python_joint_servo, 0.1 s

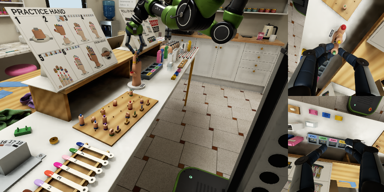R joints 13 7 117 -34 -99 -134, 482 -374 272, -1 0 -100, -31 95 0, 45, tips 0 -31 146, 12 31 147, -12 31 147. L joints -39 34 67 -31 -84 -120, 584 -123 214, -8 -2 -100, 92 39 -8, 6, tips 0 12 145, 12 -14 147, -12 -10 146. Torso joints 814. Base. Camera 171 727 433, 34 -82 -46, -92 -40 4
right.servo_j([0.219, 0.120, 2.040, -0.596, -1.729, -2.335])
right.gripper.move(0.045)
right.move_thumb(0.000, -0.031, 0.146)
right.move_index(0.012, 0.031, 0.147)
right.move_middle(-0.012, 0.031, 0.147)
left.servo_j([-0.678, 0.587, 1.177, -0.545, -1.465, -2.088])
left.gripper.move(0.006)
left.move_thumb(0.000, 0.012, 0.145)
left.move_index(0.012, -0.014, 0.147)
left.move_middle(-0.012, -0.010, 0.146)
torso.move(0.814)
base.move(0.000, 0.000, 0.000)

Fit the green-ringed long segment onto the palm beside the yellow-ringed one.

right.move_index(0.012, 0.030, 0.147)
right.move_middle(-0.012, 0.030, 0.147)
left.servo_j([-0.679, 0.589, 1.154, -0.548, -1.449, -2.077])
left.gripper.move(0.000)
left.move_thumb(0.000, -0.004, 0.138)
left.move_index(0.012, 0.002, 0.140)
left.move_middle(-0.012, 0.002, 0.141)
